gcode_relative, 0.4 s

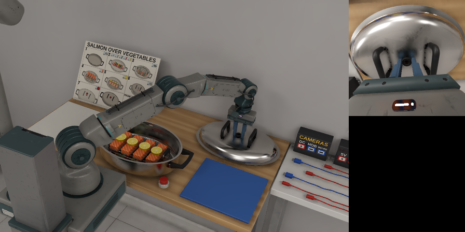R 619 -430 62, 0 0 -100, 5 100 0, 25. Base. Camera -764 -697 1067, 77 32 -56, 41 -91 4

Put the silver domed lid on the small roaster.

G91 G1 X-0.9 Y1.3 Z21.8 A0.0 B0.0 C0.0 S12.3
